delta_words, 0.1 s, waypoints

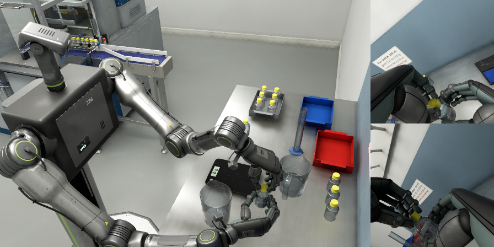R 192 885 680, 39 0 92, 92 0 -39, 37, tips 18 26 148, 25 81 149, 6 80 149, -15 79 145, -32 78 130. L 192 830 685, 0 100 1, -99 -1 16, 16, tips 18 -40 147, 25 -74 149, 4 -73 149, -15 -68 145, -32 -70 130. Camera 1073, -5 62 78, 100 8 0

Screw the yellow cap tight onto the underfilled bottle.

R right 0 tipaway 0 close 14t502520495i499490497m499494498r501498499l499501500 L away 1 cw 30 close 14t502471488i499518493m501511495l500500500
